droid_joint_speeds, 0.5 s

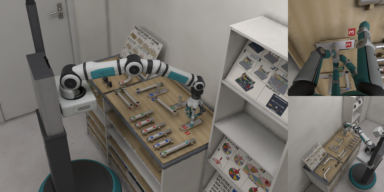R joints 19 73 43 0 66 -146, 743 -238 94, -3 2 -100, -60 80 3, 16, tips 0 -15 146, 93 -30 144, 10 13 147, -11 14 147, -89 -29 145. Torso joints 719. Base. Camera -228 -1590 1488, 34 72 -60, 91 -42 1

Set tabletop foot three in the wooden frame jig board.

[0.00, -0.07, 0.04, 0.00, 0.03, 0.01, 0.83, 0.000, -0.023, 0.004, 0.010, -0.004, -0.006, 0.015, 0.019, 0.003, -0.015, 0.018, 0.003, -0.015, -0.005, -0.008, 0.000, 0.000, 0.000, 0.000]
